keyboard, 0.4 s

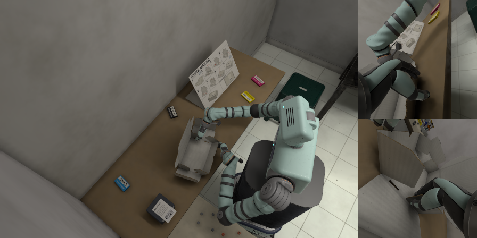R 37 1518 769, -27 96 9, -45 -5 -89, 0, tips 13 35 104, 17 45 105, 4 47 105. L 174 1496 661, -16 97 18, 13 20 -97, 44, tips 13 -11 104, 17 -68 105, 4 -67 105. Base. Camera 1542, -5 86 52, 100 6 0

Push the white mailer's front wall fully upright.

L> a21 r5 w8 z2
